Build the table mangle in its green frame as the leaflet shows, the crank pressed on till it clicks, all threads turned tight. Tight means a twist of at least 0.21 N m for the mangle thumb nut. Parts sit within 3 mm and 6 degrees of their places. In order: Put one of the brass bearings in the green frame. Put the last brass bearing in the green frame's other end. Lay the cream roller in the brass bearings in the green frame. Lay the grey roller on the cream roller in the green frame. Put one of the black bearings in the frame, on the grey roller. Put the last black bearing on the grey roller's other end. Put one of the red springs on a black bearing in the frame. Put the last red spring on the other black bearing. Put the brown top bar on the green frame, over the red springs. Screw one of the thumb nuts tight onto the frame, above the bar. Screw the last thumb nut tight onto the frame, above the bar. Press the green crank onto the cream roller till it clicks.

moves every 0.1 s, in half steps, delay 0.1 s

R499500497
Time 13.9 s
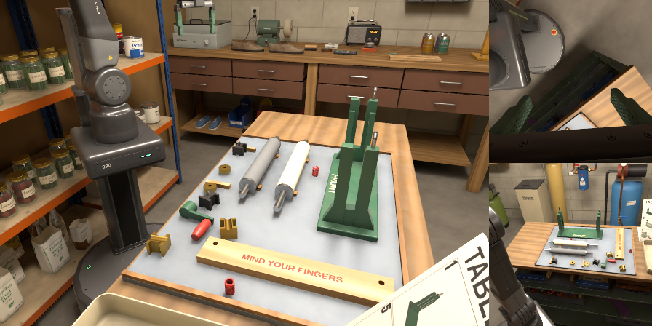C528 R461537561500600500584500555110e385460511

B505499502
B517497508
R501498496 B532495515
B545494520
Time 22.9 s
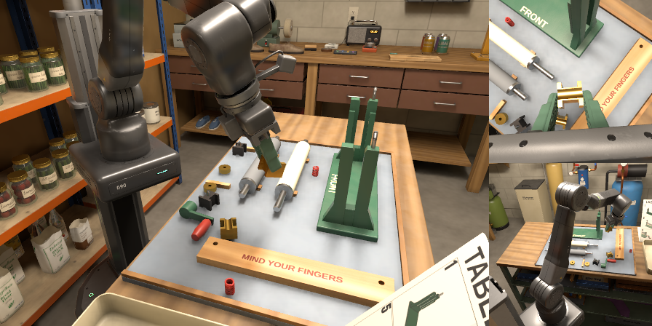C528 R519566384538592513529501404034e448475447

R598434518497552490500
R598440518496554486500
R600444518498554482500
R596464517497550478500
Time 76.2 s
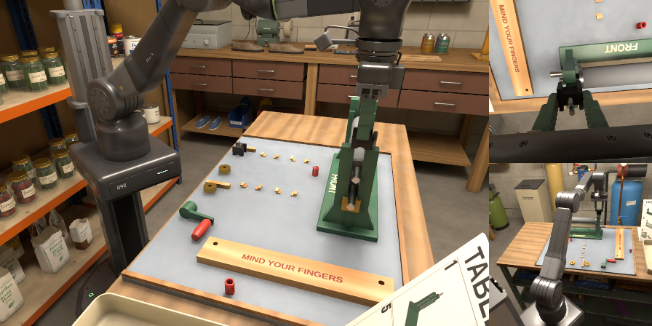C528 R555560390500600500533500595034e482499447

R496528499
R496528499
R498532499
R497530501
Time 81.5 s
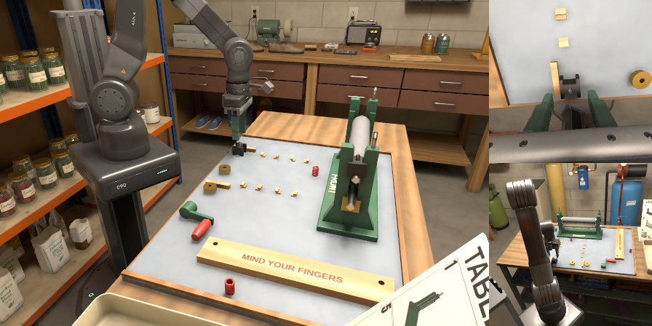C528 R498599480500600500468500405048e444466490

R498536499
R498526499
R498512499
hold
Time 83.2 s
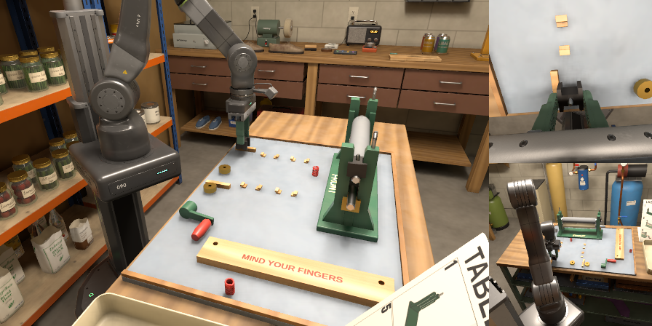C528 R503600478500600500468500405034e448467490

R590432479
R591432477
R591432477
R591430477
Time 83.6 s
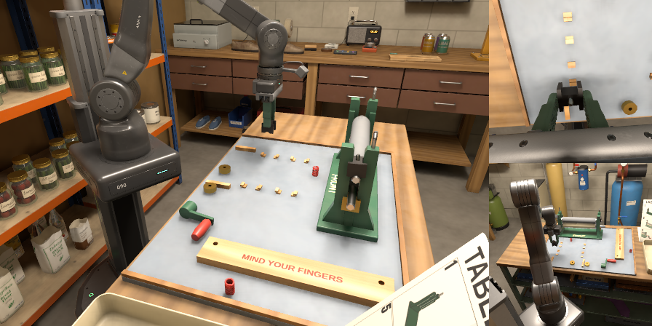C528 R522585474500600500468500405034e451468488

R590430479
R588432478
R589432476
R591432477
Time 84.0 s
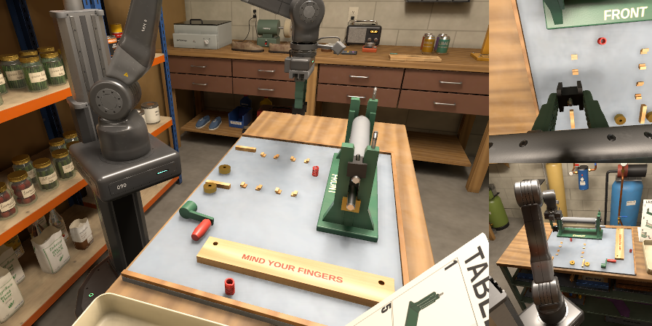C528 R542570469500600500468500405034e460472486

R590432479
R593436478501502498500
R595442478
R592470480
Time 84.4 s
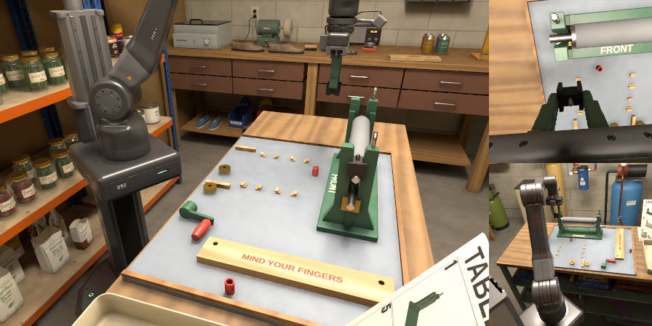C528 R565554464500600500467500405034e478484483

R581500480500500500500
R549524488
R517532495
R498518499
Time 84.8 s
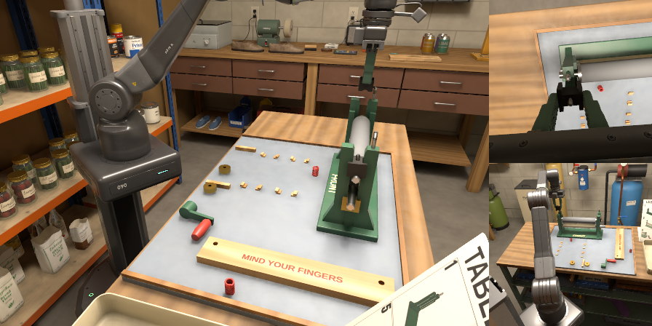C528 R580555460499600500467500406034e489495482

R497506501
R497500501
hold
hold
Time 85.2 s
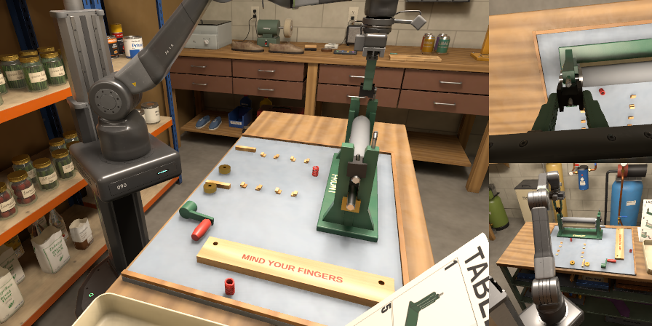C528 R580557461500600500467500406034e490496482

hold
hold
R496496501
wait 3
R495506502
R494514504499500497500
R495518502
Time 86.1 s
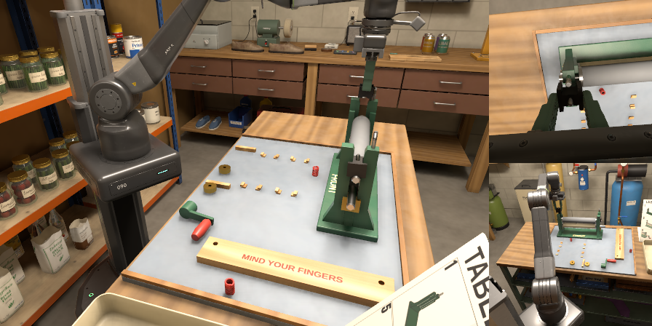C528 R580559461500600500467500406034e489495482

R496520501
R498524499
R497528501
R497530501
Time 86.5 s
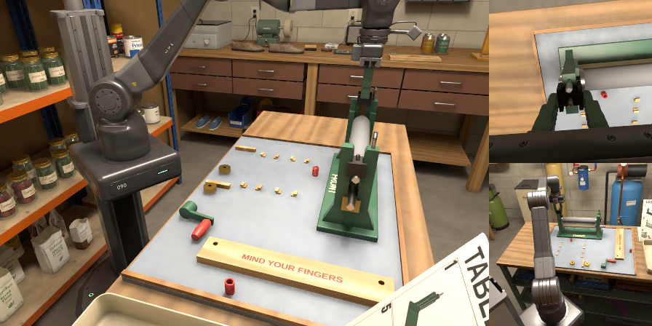C528 R580565461501600500467500406034e489495482

R497532501
R497528501
R496524501
R496520501
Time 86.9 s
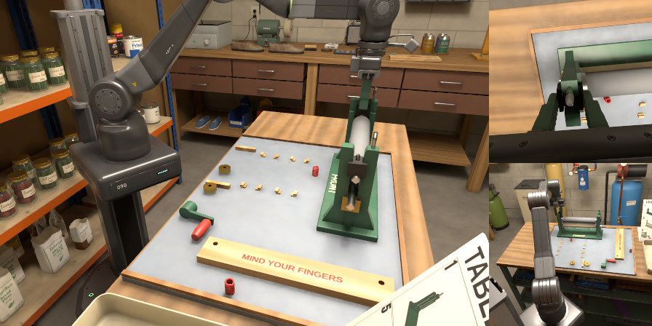C528 R580571461501600500467500406034e490496482

R496514499
R496506499
hold
R497498501
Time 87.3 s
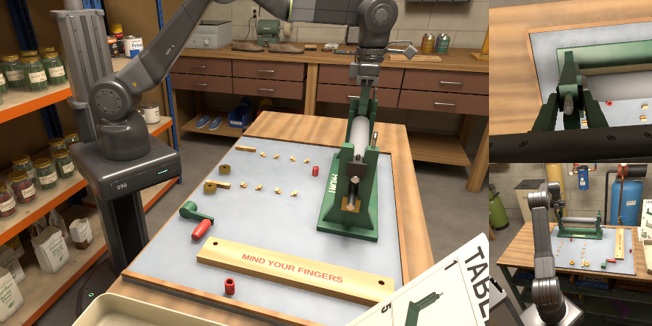C528 R580574461501600500467500405034e490496482

hold
R497498501500500500511
hold
hold
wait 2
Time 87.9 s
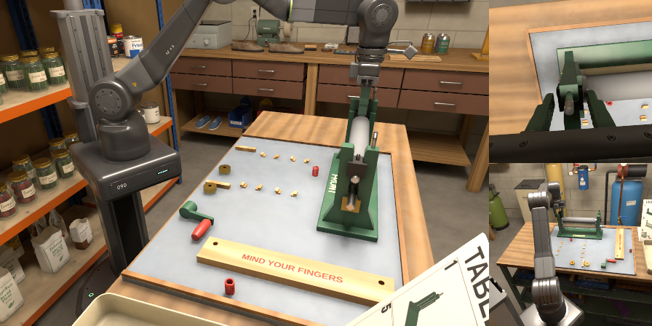C528 R580574461501600500467500406045e490497482

hold
R496494499
R496478499
R496456501
R496432501500502500500
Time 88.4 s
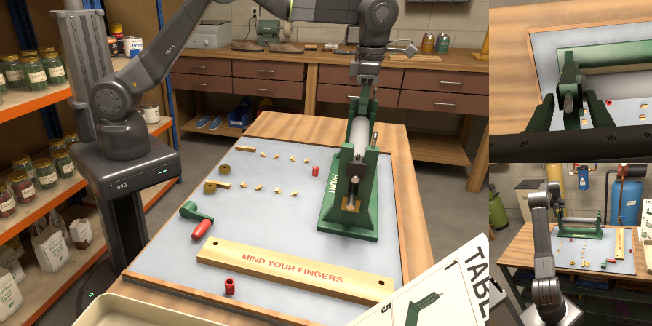C528 R580572461501600500467500406045e490496482

R489418496500508500500
R462430482500534500500
R431456467500564500500
R412490456502584501500
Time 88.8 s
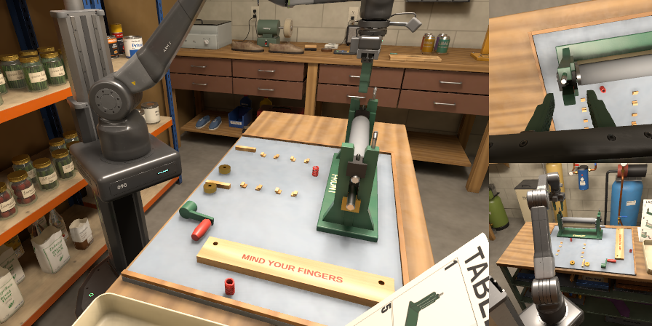C528 R574556458500600500451500413045e482488480

R406522454502590501500
R415556459500582500500
R427580466499568502500
R447598475499550502500
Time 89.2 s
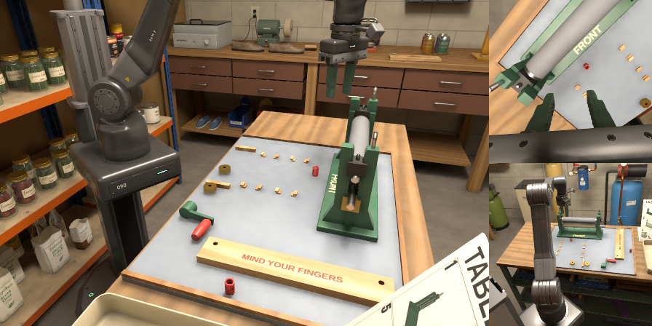C528 R558562450501600500412501453045e472480478

R464608483500532500500
R477610492500518500500
R487602495500510500500
R494578498
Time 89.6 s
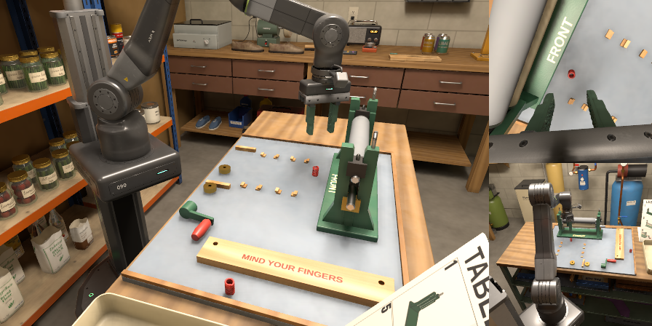C528 R549585446500600501402500479045e473482475

R496550499
R496522501
hold
R497498501
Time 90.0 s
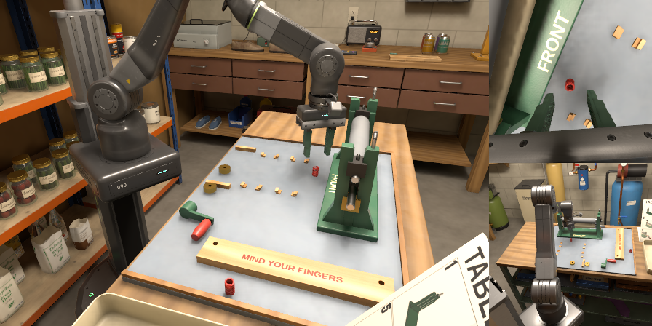C528 R549598445500600501402500481045e478486474

hold
hold
hold
R501518498498500499487
R501540498
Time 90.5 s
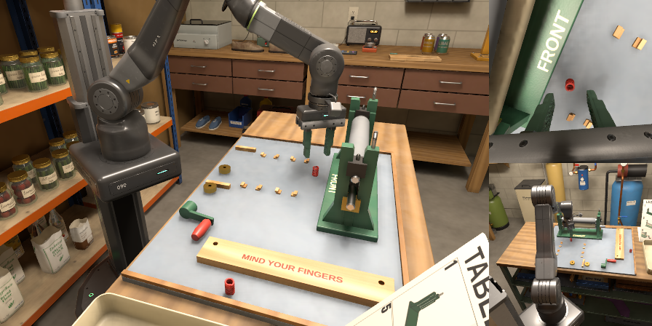C528 R549598445500600500402500481045e478486474

R500546500
R498536499
R496520499
hold
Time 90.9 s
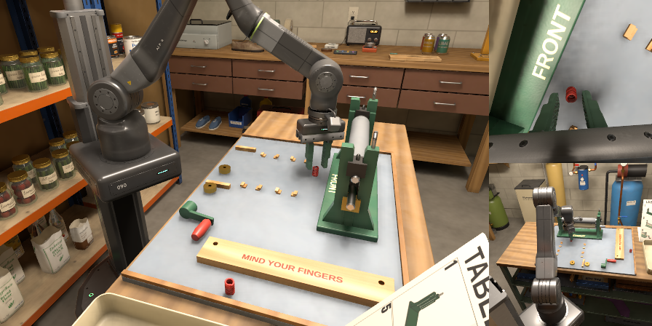C528 R549607445500600500402500481032e483489473

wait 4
R497498501500500500482
hold
hold
hold
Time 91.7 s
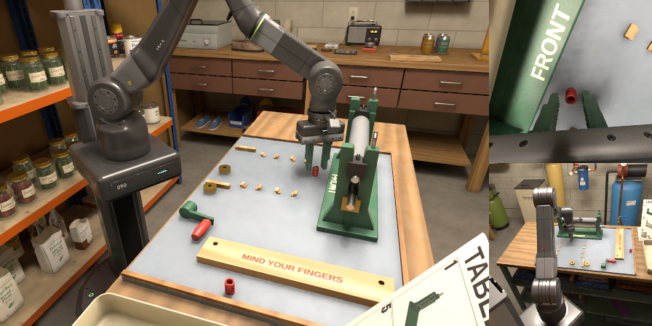C528 R549608445500600500402500481026e483490473

hold
hold
R498488499
R498470499
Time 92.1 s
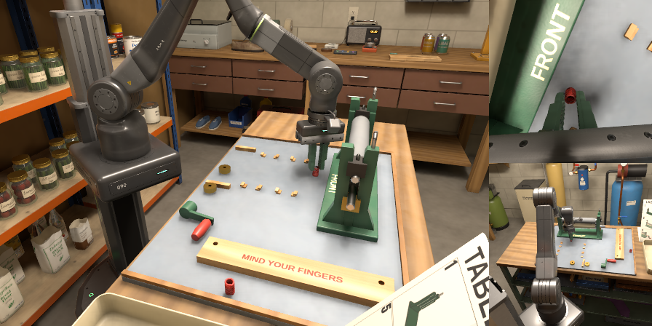C528 R549607445500600500402500481016e483490473

R497446501
R497422501
R501400503500496500500
R505388504500492500500
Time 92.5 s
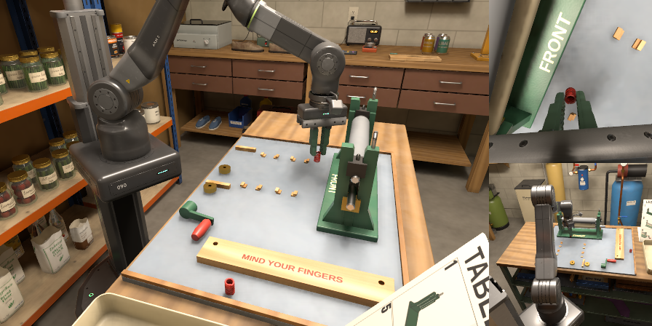C528 R549594445500600500402500481016e478485474

R513384507500486500500
R519384511500480500500
R530390517500468500500
R544400524502454501500
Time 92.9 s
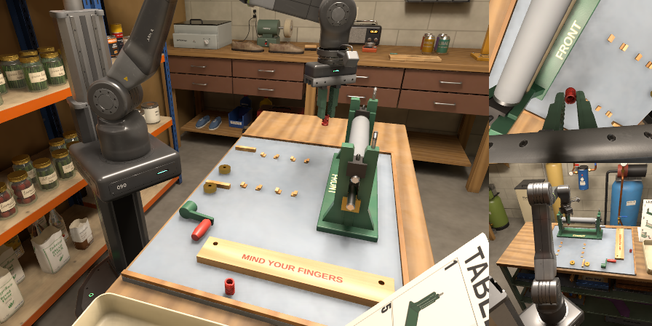C528 R553569447500600500405500468016e471480476

R563420533502436501500
R581446541500420500500
R586474545500416500500
R579494541500422500500
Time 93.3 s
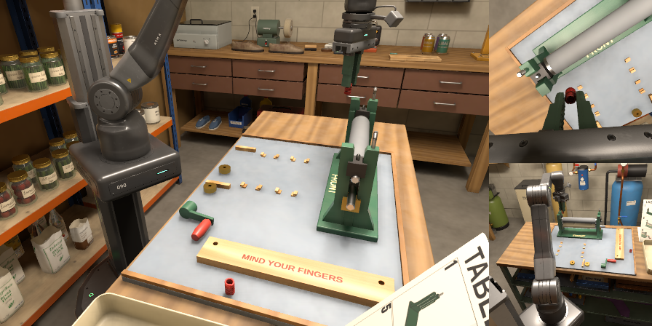C528 R569554455500600500433500425016e477484479

R557510531501440498500
R532522518501464498500
R512520508500482500500
hold
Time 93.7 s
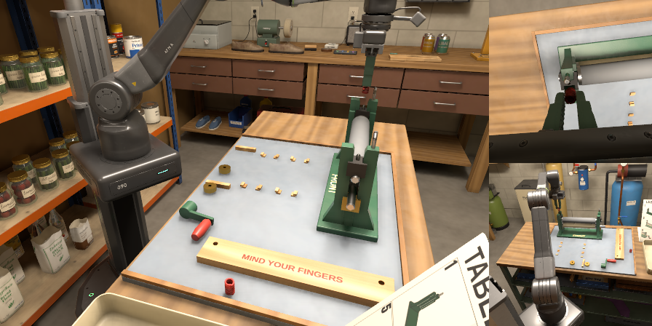C528 R580557460500600500466500406016e489495482

R497500501501500498500
hold
hold
R496508501
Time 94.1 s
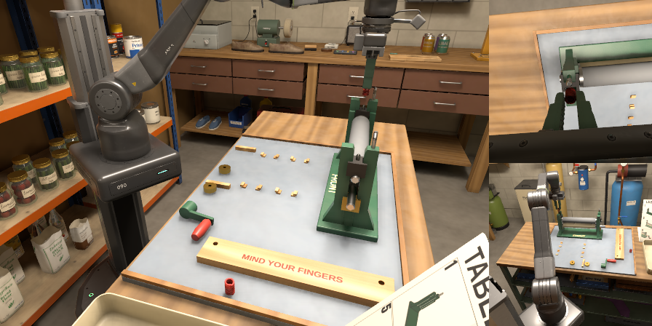C528 R580557461500600500468500405016e489495482

R496518501
R496524501
R496526501
R496522501
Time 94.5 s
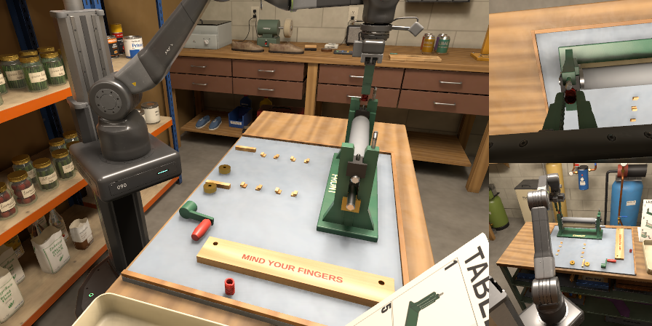C528 R580562461500600500467500405016e489495482

R496516501
R497514501
R497514501
hold
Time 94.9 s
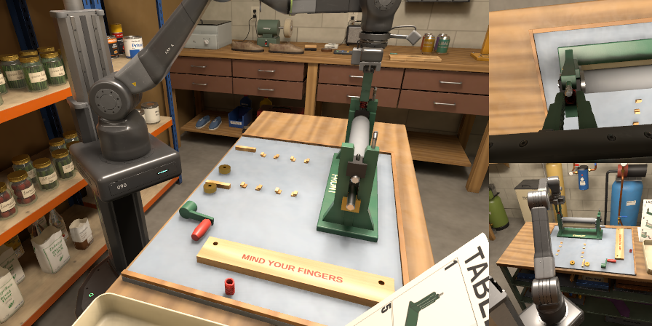C528 R580566461500600500467500405016e489495482

hold
hold
R496498501500500500516
hold
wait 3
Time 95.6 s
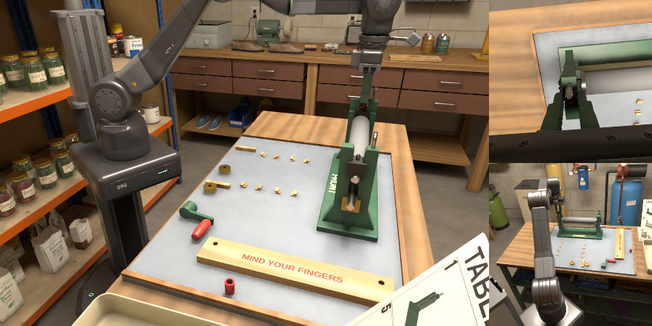C528 R579567461500600500467500405032e490496482

R498498499
R498488499
R498470499
R489454490500510500500
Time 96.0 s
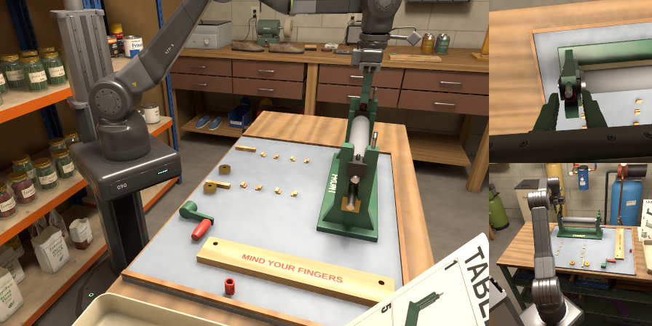C528 R580565461500600500467500405032e490496482

R474446472500528500500
R457462447500550500500
R441498426500570500500
R431522414500580500500
